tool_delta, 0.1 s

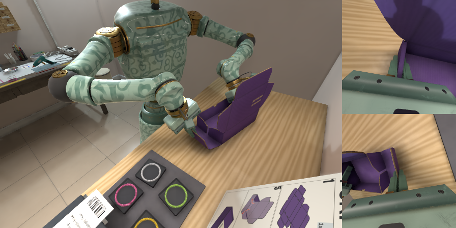R 49 411 392, 37 93 8, -76 35 -54, 2. L 307 449 534, 39 74 -55, -81 0 -58, 9. Base. Camera 475, -4 63 77, 100 7 0

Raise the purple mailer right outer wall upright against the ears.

R502477492484500497498 L493500511500502500499 B500500500
